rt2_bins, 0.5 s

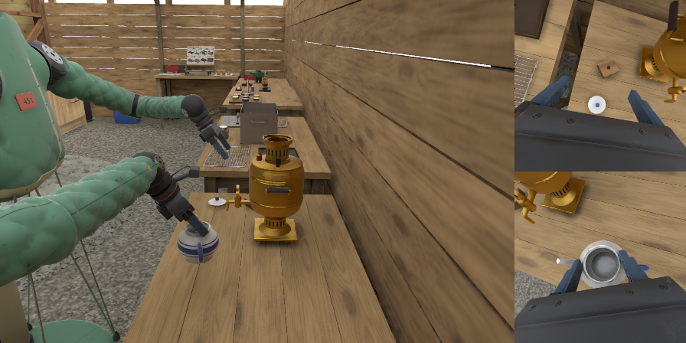R 583 -198 165, 53 20 -82, 36 -93 1, 67. L 680 281 214, 57 -7 -82, -13 -99 0, 108. Base. Camera 626 -1047 628, 12 93 -35, 99 -13 1

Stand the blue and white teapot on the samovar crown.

0 170 163 206 128 128 117 122 128 128 128 128 128 128 4 128 128 128
